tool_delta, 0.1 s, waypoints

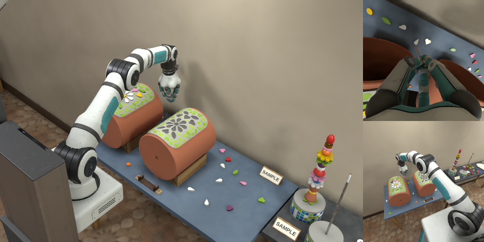R -4 1112 1622, 8 100 4, 31 2 -95, 0, tips 0 -9 148, 8 -6 151, 6 3 149, -1 4 149, -6 -2 146. Base. Camera 1298, 3 61 79, 100 -4 0

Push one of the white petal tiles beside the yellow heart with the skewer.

R515497501501500501508t503516490i483508490m486487489r502480490l515505490 B500499500
